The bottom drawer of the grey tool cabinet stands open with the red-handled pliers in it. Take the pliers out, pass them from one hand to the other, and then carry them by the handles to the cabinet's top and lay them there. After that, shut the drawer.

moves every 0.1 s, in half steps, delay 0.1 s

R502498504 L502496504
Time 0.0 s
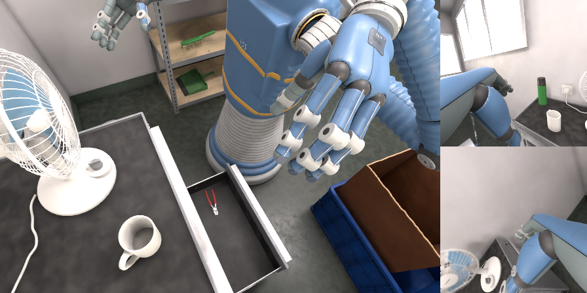C557 R430607418491534406409536522154t526483696i537667699m507668700r478668694e441542571 L533585313447579470512542590154t526517696i537333699m507332700r478331694e644619325

Li499500500m500503500
Li496500500m500531498r500517502
Li493500499m501569477r500566490
Li492500499m503584440r502592454
Li494499499m503558434r504575417
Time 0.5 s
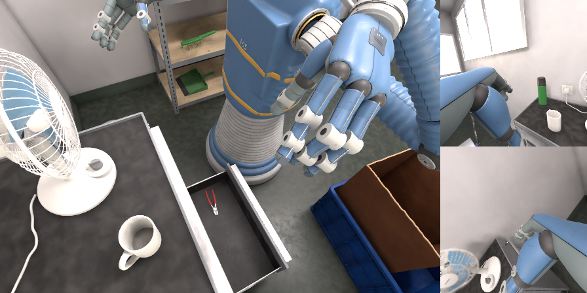C557 R430607418491534406409536522154t526483696i537667699m507668700r478668694e441542571 L533585313447580470512542590130t526517696i531334698m508390684r478382689e644619325

Lm502523455r504533429
Li499500500
R500496502 Lm501501491r500500490
Lm501500493
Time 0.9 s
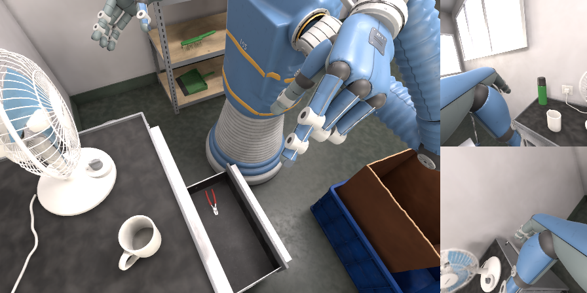C557 R430607418491534406409536522154t526483696i537667699m507668700r478668694e441542571 L533585313447580470512542590111t527518696i527332697m510430626r482436609e644618325

Ri499500500m500497500
Ri496500500m500469498r500484502
Ri493500499m501431477r500434490
Ri492500499m503416440r502407454
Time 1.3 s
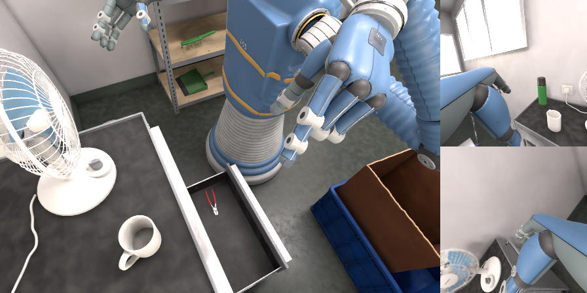C557 R430607418491534407409536522147t526483696i534667698m507645698r478656695e441542571 L533585313447580470512542590111t526518696i527333697m511430620r481436606e644618325

Ri494501499m503442434r504424417
Rm502477455r503468429
Ri499500500
Rm501498490r500501490
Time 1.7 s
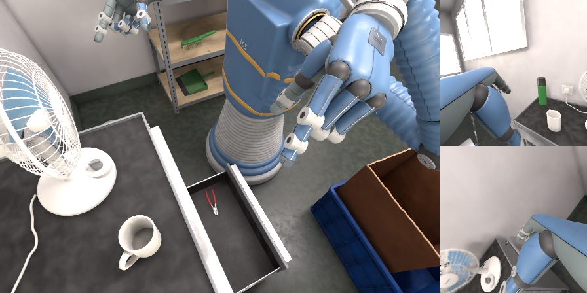C557 R430607418491534406409536522111t527482696i527668697m510571628r481564611e441542571 L533585313447580470512542590111t526518696i527333697m511430620r481436606e644619325

Rm501500493
R500502504 L500502504
R500514504e498520494 L500514504e500518500
R500532504e498538494 L500532504e500538500
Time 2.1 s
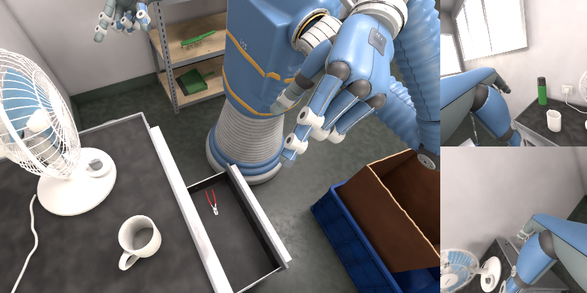C557 R430607418491534407409536522111t526482696i527667697m511570620r481565607e441543571 L533585313447580470512542590111t526518696i527333697m511430620r481436606e644619325

R502550504e497554492 L502548504e502554502
R502560502e493558491 L502558502e506564504
R502558504e493556491 L502558504e506562504
R500552504e495552492 L500550504e502556502
